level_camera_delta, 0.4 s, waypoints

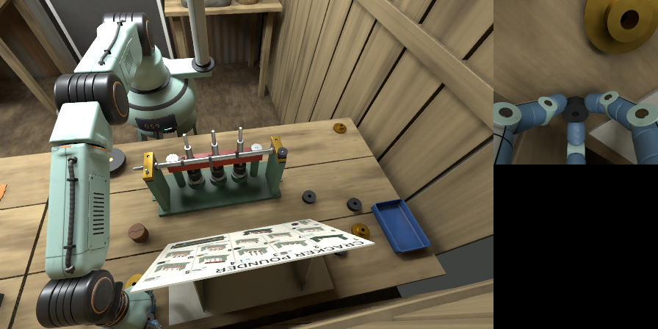R -205 667 16, 14 99 -8, 89 -8 44, 20, tips 0 -18 147, 16 9 147, -15 9 147. Base. Camera 685, 3 82 57, 100 -4 0

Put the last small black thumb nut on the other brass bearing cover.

R497481508500500500484t500516492i479488487m521487487 B500500500
